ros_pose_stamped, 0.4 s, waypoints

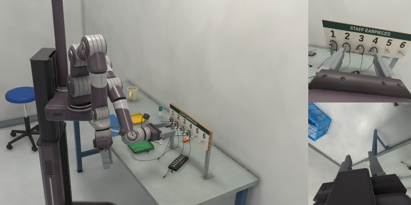R 214 -452 214, 16 -28 -95, 9 96 -27, 48. L 488 -152 224, 86 51 -7, 51 -86 -4, 80. Base. Camera 351 -1601 1024, 4 91 -41, 100 -3 3
right_pose: {position: {x: 0.2139, y: -0.4519, z: 0.2140}, orientation: {x: 0.032, y: 0.986, z: -0.138, w: 0.085}}
right_gripper: {position: 0.0475}
left_pose: {position: {x: 0.4881, y: -0.1521, z: 0.2238}, orientation: {x: -0.708, y: -0.180, z: -0.655, w: 0.196}}
left_gripper: {position: 0.0802}
base: {forward: 0.0000, left: 0.0000, turn_left: 0.000}

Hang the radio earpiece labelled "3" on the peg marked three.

right_pose: {position: {x: 0.2130, y: -0.4523, z: 0.2139}, orientation: {x: 0.032, y: 0.986, z: -0.138, w: 0.085}}
left_pose: {position: {x: 0.4449, y: -0.1761, z: 0.2322}, orientation: {x: -0.707, y: -0.181, z: -0.654, w: 0.197}}
base: {forward: -0.0001, left: 0.0000, turn_left: 0.000}
